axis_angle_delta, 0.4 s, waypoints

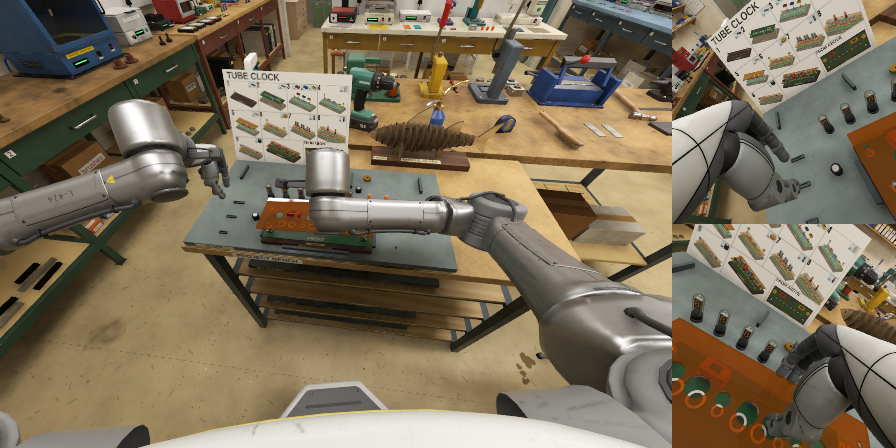R 580 -3 97, 4 8 -100, 98 -19 3, 45, tips 13 19 134, 24 80 136, 6 81 135, -11 81 131. L 599 241 160, 0 0 -100, -100 1 0, 13, tips 15 -30 134, 16 -72 136, 7 -47 80, -11 -43 71. Base. Head -4 50. Camera 133 -4 554, 64 -5 -77, -7 -100 0

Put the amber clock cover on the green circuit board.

right position: 0.1 -0.2 -0.9; rotation: 1.00 -0.05 0.00 2.3; gripper: 3.0; thumb: -0.1 1.5 -0.2; index: 0.0 -0.9 -0.2; middle: 0.0 -0.5 -0.1; ring: 0.0 -0.2 -0.1
left position: 0.0 0.0 0.0; rotation: 0.95 -0.31 0.02 0.1; thumb: 0.0 0.0 0.0; index: 0.0 0.0 0.0; middle: 0.0 0.0 0.0; ring: -0.1 0.0 0.0
base: 0.0 0.0 0.0
